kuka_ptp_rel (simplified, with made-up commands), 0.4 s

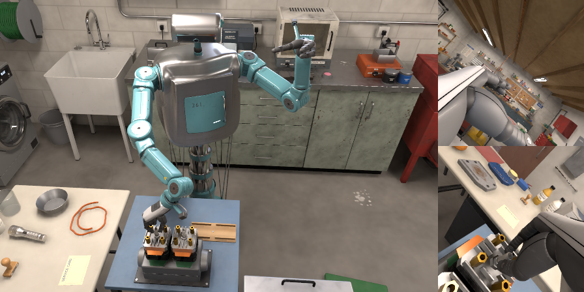R joints 76 22 -83 44 48 -101 125, 570 -356 996, 0 -1 -100, -22 -98 1, 6, tips 15 32 124, 15 61 125, 7 44 69. L joints 74 22 -5 106 56 -68 84, 512 152 1592, 27 -96 5, -92 -28 -27, 96, tips 15 12 123, 21 -106 124, 4 -106 125. Torso joints 432. Base. Camera 1383 -419 2015, -73 28 -62, 36 93 0

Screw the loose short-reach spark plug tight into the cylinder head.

R: PTP_REL {A1 0.00, A2 -0.03, A3 0.00, A4 -0.07, A5 0.00, A6 0.02, A7 -0.03}
R: GRIP(0.0)
R: SET_thumb({thumb_x -10.9, thumb_y 7.6, thumb_z -0.4})
R: SET_index({index_x 10.2, index_y -6.8, index_z -0.5})
